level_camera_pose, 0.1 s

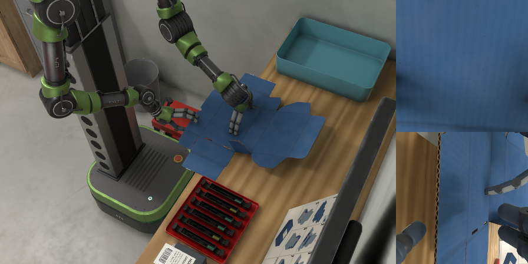R -103 1505 1151, 91 37 -17, 37 -93 -7, 70, tips 0 -44 145, 12 43 146, -12 43 146. L 103 1506 1172, 0 100 0, 51 0 86, 126, tips 0 76 145, 12 -75 146, -12 -75 146. Base. Camera 1522, -4 80 59, 100 5 0
R474876538591537483537407493070t500500500i500500500m500500500 L526877543500600500551500586126t500500500i500500500m500500500 B500500500

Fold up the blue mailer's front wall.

R475876538591537483537407493070i500501500m500501500 L525878543501600502551498586126t500498501i500502501m500502501
